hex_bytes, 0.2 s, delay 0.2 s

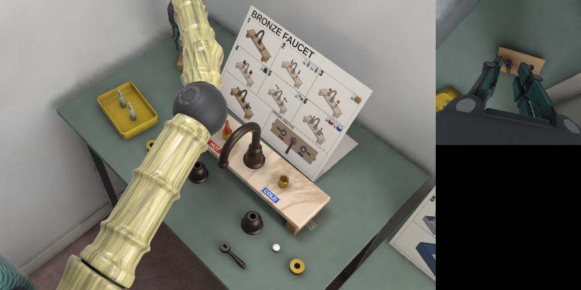R -112 1031 1100, 0 100 1, 98 0 -19, 30. Camera 1129, -1 82 57, 100 1 0

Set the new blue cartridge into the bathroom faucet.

7FA80588F800800800BB2
